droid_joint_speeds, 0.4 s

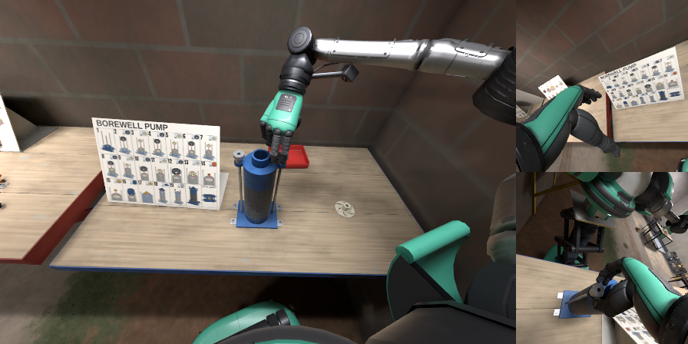R joints 125 53 -118 95 143 -92 -100, 410 -207 1035, -2 -1 -100, -72 69 1, 30, tips 14 24 124, 24 68 125, 6 70 126, -10 43 56, -22 42 51. L joints 92 62 -40 120 80 -109 47, 426 247 1210, 0 0 -100, -100 0 0, 96, tips 15 12 123, 21 -106 124, 4 -106 125, -13 -107 122, -28 -104 102. Torso joints 254. Base. Head -20 40. Camera 129 -29 1308, 64 -26 -72, -34 -94 4

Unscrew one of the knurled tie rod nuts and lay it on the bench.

[0.25, 0.76, -0.04, 0.77, -0.61, 1.04, 2.00, 0.68, 0.002, 0.001, 0.003, 0.000, 0.000, 0.000, 0.000, -0.003, 0.000, 0.000, -0.005, 0.019, 0.001, -0.005, 0.017, 0.00, 0.00, 0.00, 0.00, 0.00, 0.00, 0.00, 0.00, 0.000, 0.000, 0.000, 0.000, 0.000, 0.000, 0.000, 0.000, 0.000, 0.000, 0.000, 0.000, 0.000, 0.000, 0.000, 0.000, 0.000, 0.000, 0.000, 0.00, 0.00]
